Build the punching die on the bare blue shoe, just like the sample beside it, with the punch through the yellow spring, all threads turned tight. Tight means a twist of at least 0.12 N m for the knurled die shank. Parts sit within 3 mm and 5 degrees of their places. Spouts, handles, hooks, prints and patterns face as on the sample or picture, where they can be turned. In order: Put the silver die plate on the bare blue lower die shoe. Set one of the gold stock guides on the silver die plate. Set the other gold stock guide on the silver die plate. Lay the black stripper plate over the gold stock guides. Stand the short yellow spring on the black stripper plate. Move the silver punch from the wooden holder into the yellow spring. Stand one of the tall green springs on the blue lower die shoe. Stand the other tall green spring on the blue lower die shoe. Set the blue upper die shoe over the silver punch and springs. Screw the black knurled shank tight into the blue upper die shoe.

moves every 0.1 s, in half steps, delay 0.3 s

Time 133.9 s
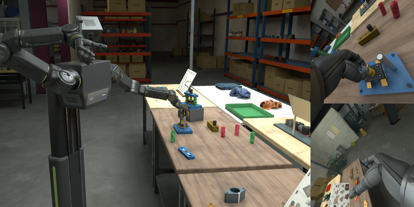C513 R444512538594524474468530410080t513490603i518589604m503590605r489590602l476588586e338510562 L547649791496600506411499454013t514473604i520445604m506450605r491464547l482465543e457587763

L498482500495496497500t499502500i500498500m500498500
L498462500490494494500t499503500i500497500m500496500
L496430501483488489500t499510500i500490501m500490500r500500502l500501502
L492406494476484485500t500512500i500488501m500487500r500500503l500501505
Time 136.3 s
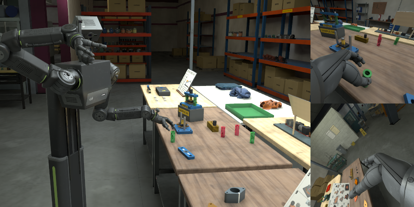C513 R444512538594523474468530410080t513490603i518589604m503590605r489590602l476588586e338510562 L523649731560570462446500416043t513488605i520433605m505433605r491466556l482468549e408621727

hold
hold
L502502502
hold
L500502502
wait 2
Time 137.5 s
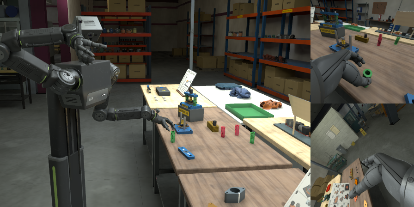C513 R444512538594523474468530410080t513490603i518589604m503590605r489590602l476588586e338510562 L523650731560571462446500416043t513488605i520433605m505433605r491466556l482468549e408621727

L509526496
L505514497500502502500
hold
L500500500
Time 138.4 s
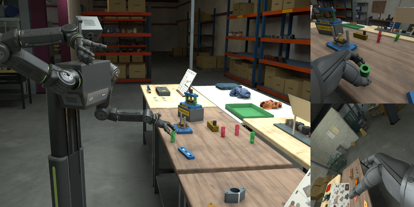C513 R444512538594523474468530410080t513490603i518589604m503590605r489590602l476588586e338510562 L525657730559571462445500416043t513488605i520433605m505433605r491466556l482468549e411620731

L500500500t500496500i500506500m500504500
Lt500496500i500506500m500504500
Lt500496500i500506500m500504500
Lt500495500i500506500m500504501
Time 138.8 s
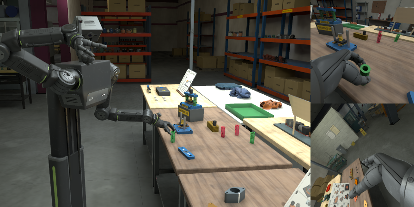C513 R444512538594523474468530410080t513490603i518589604m503590605r489590602l476588586e338510562 L525657730559571462445500416033t513483605i520439606m505437605r491466556l482468549e411620731

Lt500500499i499501500m500504501
Lm500505500
Lt500498499i499503499m500501499
Lt501489498i499507498m500503498r500500499l500499500
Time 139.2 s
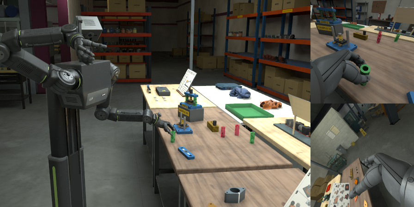C513 R444512538594523474468530410080t513490603i518589604m503590605r489590602l476588586e338510562 L525657730559571462445500416025t513481605i521444606m505442606r491466556l482468549e411620731

Lt501480495i499510497m500506497r500500497l501499498
Lt502476493i499512496m499509496
hold
L500494502i498513497m499509497r500500498l500500498
L501486506i498512496m500509497r500500498
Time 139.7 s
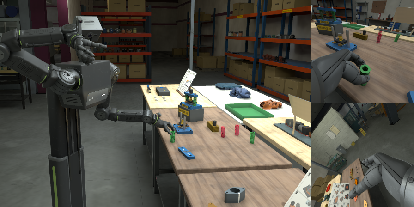C513 R444512538594523474468530410080t513490603i518589604m503590605r489590602l476588586e338510562 L525657729559571462445500416023t513480604i520445605m506444605r491466554l482467549e411620731

L505474521500498498500r500500498l500500498
L510462545500494500500
L516452572500492500500t504478493i498512496r500500498l500499498
L521448596500490500500e523470567
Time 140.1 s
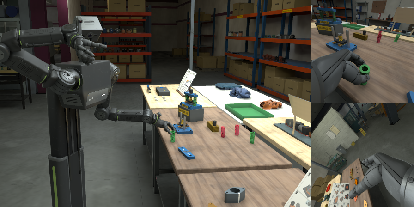C513 R444512538594523474468530410080t513490603i518589604m503590605r489590602l476588586e338510562 L525656730559571462445500416022t512479604i520445606m505444605r492466552l482467546e412620731

L525446611500490500500e527462574
L529448619500488500500r500499498l500499499e531458573
L529448621500488500500e533458566
L529448621500488498500e534456562
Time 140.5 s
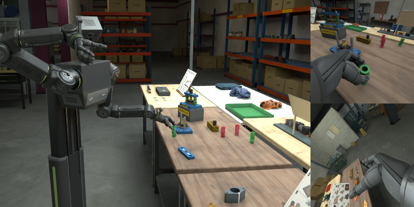C513 R444512538594523475468530410080t513490603i518589604m503590605r489590602l476588586e338510562 L528649740560571464449500414022t512479604i520446605m505444605r492466550l482466544e414617738

L529446621500488498500e536456560
L529446621500486498500e537454555
L529446621500486500500
L527446619502486500500r500499499l500500499
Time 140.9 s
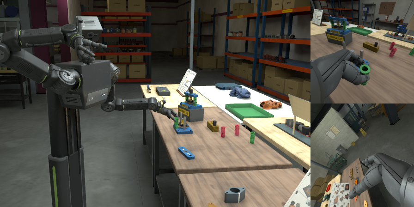C513 R444512538594523475468530410080t513490603i518589604m503590605r489590602l476588586e338510562 L533641760563571467454500411022t512479604i520446605m505444605r492465548l482465543e419610750

L529446619502488500500
L527448619502488500500
L527454613500488500500e550446538
L523466601500488500500e548452530
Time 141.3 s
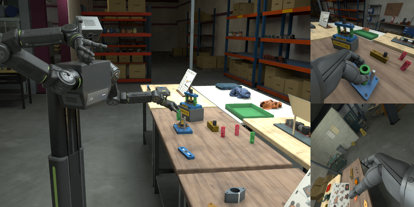C513 R444512538594523475468530410080t513490603i518589604m503590605r489590602l476588586e338510562 L538632781565570472461499408022t512479604i520446605m505444605r492465548l482465543e426602759

L518480578500490500500e541464519
L510496553e528480508
L504506528502496500500e517492502
hold
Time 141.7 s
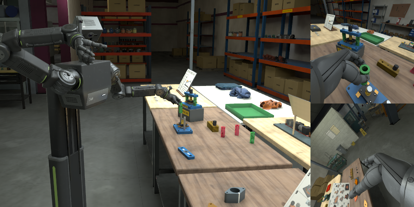C513 R444512538594523475468530410080t513490603i518589604m503590605r489590602l476588586e338510562 L543624800567570476467499406022t512479604i520446605m505444605r492464547l481465542e434593766

hold
hold
hold
Lt505478493i497513496r500499500
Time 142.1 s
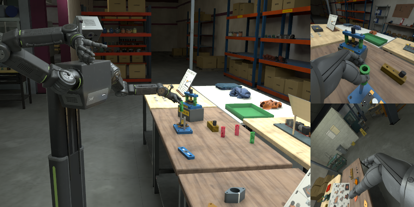C513 R444512538594523474468530410080t513490603i518589604m503590605r489590602l476588586e338510562 L545624807568570478469499405022t512479604i520446605m505444605r492464547l481465542e438590767

L497498497
hold
hold
L497496497
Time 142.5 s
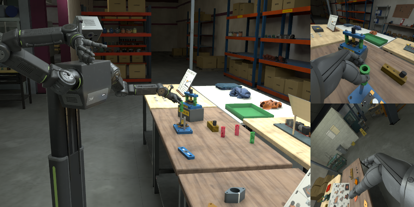C513 R444512538594523474468530410080t513490603i518589604m503590605r489590602l476588586e338510562 L545625807568570478470500405022t513479604i520445606m505444605r492464547l481465542e438590767

Lt501478493m500507497
hold
hold
L500500498505500503500
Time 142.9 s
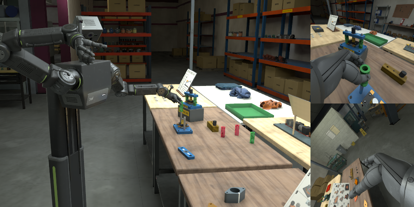C513 R444512538594524474468530410080t513490603i518589604m503590605r489590602l476588586e338510562 L545624807568570478470500405022t515480604i519445606m505445605r492464547l481465542e438591767

L502504498511500504500
L503512497511500504500
L502522498511500502500
L500534498t501478494m500508498
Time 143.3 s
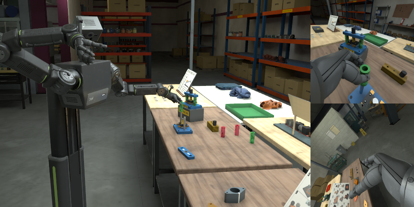C513 R444512538594523474468530410080t513490603i518589604m503590605r489590602l476588586e338510562 L545625807567571479470501405022t514479604i519445606m505445605r492464547l481465542e437591767

L498546498
L498560500
L498570500
L500576500
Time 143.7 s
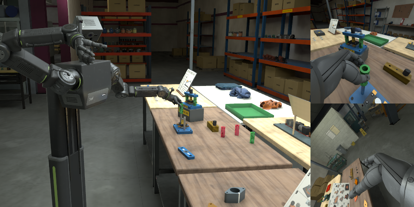C513 R444512538594524474468530410080t513490603i518589604m503590605r489590602l476588586e338510562 L545629807566573483470506405022t513479604i519445606m505444605r492464547l481465542e438593765

L500576498
L500566498
L498554498
L498536498
